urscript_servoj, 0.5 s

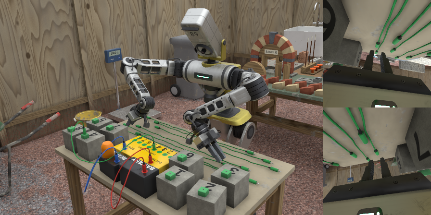R joints 103 30 -123 107 81 -105 -17, 409 -266 66, 2 -71 -70, 100 3 0, 20. L joints 105 38 -126 109 77 -103 -21, 408 317 66, -1 71 -70, -100 -1 0, 20. Torso joints 304. Base. Camera 1355 965 724, -65 -67 -35, -70 71 -5
servoj([1.8043, 0.5173, -2.1501, 1.8707, 1.4106, -1.8312, -0.2923]) # right
rq_move(209) # right
servoj([1.8366, 0.6642, -2.2003, 1.9025, 1.3398, -1.8060, -0.3612]) # left
rq_move(210) # left
set_torso([0.304])
set_base([0.000, 0.000, 0.0000])

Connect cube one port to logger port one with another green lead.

servoj([1.7756, 0.6255, -2.2670, 1.9086, 1.2424, -1.7062, -0.3568]) # right
servoj([1.7785, 0.7696, -2.2722, 1.8755, 1.2037, -1.7009, -0.4157]) # left
set_base([0.000, 0.000, 0.0004])
